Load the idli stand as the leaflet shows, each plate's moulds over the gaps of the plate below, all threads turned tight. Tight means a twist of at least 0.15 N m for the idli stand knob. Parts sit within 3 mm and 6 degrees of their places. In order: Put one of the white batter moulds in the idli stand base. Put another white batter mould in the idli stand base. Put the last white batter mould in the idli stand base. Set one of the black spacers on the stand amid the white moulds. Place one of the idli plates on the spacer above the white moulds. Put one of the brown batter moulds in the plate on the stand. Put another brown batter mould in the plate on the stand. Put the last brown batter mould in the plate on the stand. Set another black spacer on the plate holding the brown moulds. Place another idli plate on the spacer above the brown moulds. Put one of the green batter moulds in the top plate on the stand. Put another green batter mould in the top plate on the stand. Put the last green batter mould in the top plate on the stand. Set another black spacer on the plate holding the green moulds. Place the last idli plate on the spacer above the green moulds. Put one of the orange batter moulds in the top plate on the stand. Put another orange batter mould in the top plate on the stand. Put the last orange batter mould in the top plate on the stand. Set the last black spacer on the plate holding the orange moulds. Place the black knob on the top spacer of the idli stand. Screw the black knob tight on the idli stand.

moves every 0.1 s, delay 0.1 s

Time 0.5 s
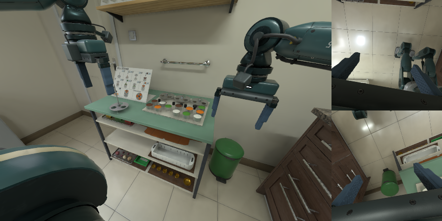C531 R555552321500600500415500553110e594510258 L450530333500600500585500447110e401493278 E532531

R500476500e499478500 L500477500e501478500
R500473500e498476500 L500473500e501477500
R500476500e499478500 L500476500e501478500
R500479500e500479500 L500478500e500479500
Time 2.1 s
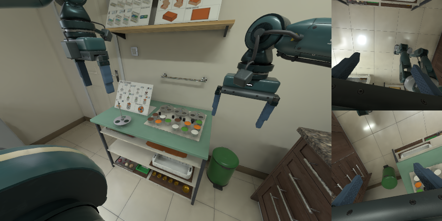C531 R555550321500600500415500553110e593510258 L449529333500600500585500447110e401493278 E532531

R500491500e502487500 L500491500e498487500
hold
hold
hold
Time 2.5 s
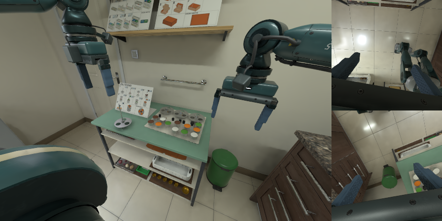C531 R555552321500600500415500553110e594510258 L449531333500600500585500447110e400492278 E532531

hold
hold
hold
R501500500500501500500
R502501500500504500500
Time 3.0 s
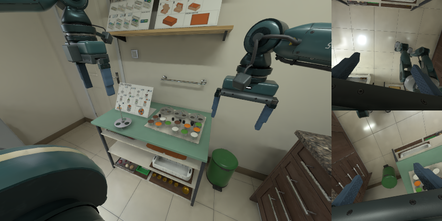C531 R555552321500600500415500553110e594509258 L449531333500600500585500447110e401492278 E532531

R504502499501507500500e505505500
R507503499501510501500e509508498
R510504499501513501500e510509497
R511505499501516501500e511510497
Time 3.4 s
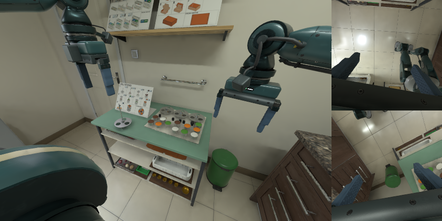C531 R557553321500600501422499563110e596511258 L449531333500600500585500447110e401492278 E532531

R513506499502519501500e514512495
R515507499502522501500e516514493
R518508498503525502500e517517493
R519509498503528502500e518519492
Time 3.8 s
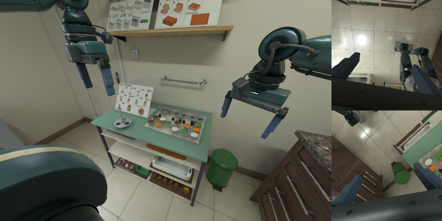C531 R563556320499600504443496582110e601516256 L449531333500600500585500447110e400492278 E532531

R521509498503530502500e518519490
R524509497504533503500e518520490
R526510496504535503500e519522487
R528510495505538504500e519524486
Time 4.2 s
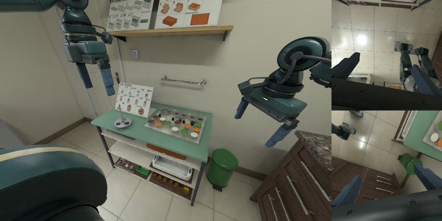C531 R572560319498599510485489598110e609524252 L449531333500600500585500447110e401492278 E532531

R529510495505539504500e518523484
R531510493505541504500e518524481
R531510492506541504500e516522481
R533510491507542505500e516521478
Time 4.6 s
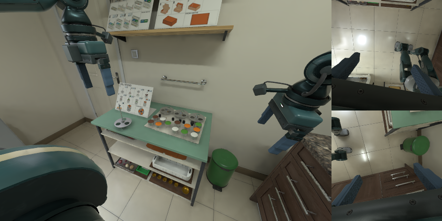C531 R584564317501598518541483589110e617534245 L449531333500600500585500447110e400492278 E532531

R534509490507542505500e514523479
R534508488507543505500e513522478
R534508487508543505500e511520476
R533507486509541505500e510516476
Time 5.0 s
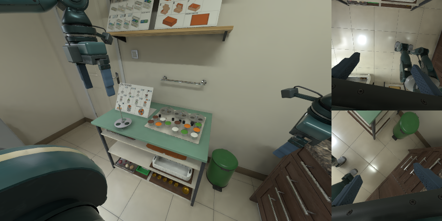C531 R598568312508596526586480547110e623543236 L449531333500600500585500447110e400492278 E532531

R532506485509539505500e508515478
R531505484509538504500e507516477
R530504484509536504500e505514480
R528503484509534503500e505511479
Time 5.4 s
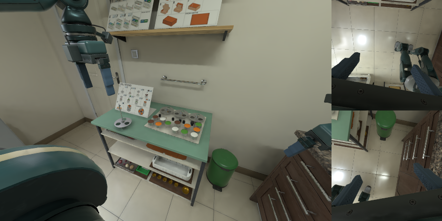C531 R612570306518593532598484491110e627551226 L449531333500600500585500447110e401492278 E532531

R526502484509531503500e504508481
R523501484509528503500e503508482
R520501485508524502500
R517500488507520501500
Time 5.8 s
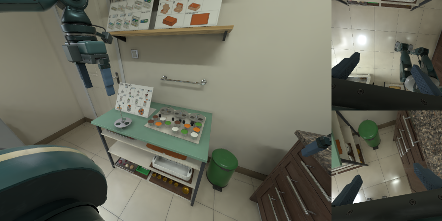C531 R622571299529590534585492449110e628554218 L449531333500600500585500447110e400492278 E532531

R514499490506517501500
R511500491505514501500
R508500493504510501500
R505500496503506500500
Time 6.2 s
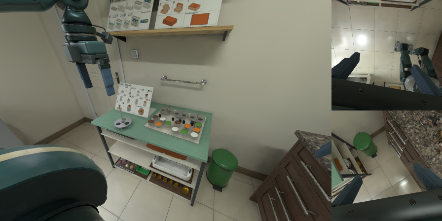C531 R628571295535587534571499430110e629556212 L449531333500600500585500447110e400492278 E532531

R503500498501503500500
hold
hold
hold
hold
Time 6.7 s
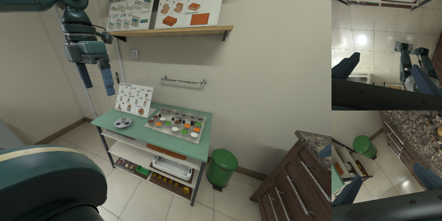C531 R629571294537587534568500427110e629556211 L449531333500600500585500447110e400492278 E532531

B502502502
B504505503
B506509505
B507511507
B509513509
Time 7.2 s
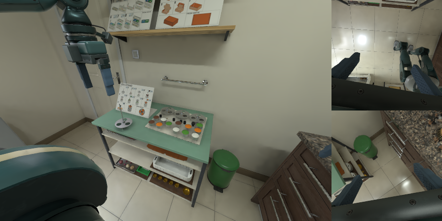C531 R629571294536587534568500427110e629556212 L449531333500600500585500447110e400492279 E532531

B511516510
B512519511
B514521512
B515523514
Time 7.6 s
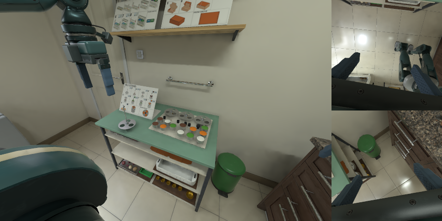C531 R629571294536587534568500427110e629556211 L449531333500600500585500447110e400492278 E532531

B517525516
B518527517
B520529518
B521532520
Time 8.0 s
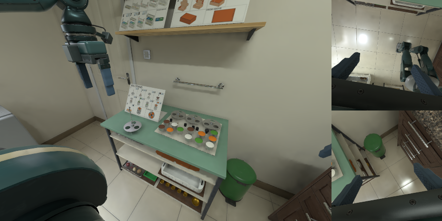C531 R629571294536587534568500427110e629556213 L449531333500600500585500447110e399492279 E532531

B522533521
R499499501 B523534521
B524536522
R500500500 B525538523
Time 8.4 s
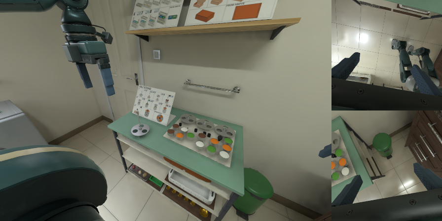C531 R629571294537587534568500427110e629556214 L449531333500600500585500447110e399492279 E532531

B526539524
B526540525
B527541526
B527541526
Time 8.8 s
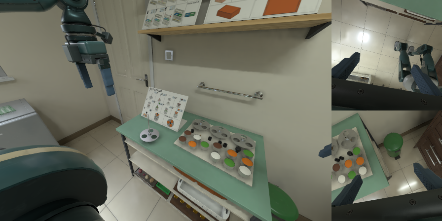C531 R629571294536587534568500427110e629556211 L449531333500600500585500447110e400492278 E532531

B528541526
B528542526
B528543526
B527543526
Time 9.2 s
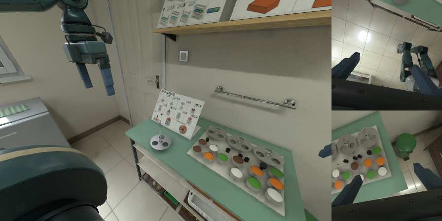C531 R629571294536587534568500427110e629556211 L449531333500600500585500447110e400492278 E532531

B527542526
B528541526
B528541525
B527541525
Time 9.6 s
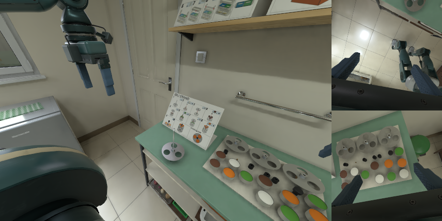C531 R629571294537587534568500427110e629556211 L449531333500600500585500447110e401492278 E532531

B526540525
B526539525
B525537523
B524536522
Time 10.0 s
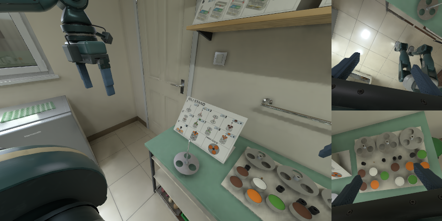C531 R629571294537587534568500427110e629556211 L450531333500600500585500447110e401492278 E532531

B523535522
B522533521
B521531519
B519529518
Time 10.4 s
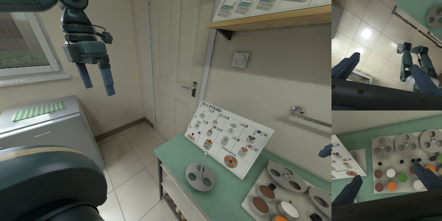C531 R629571294537587534568500427110e629556211 L449531333500600500585500447110e401492278 E532531

B518527517
B517525516
B515523514
B513520512
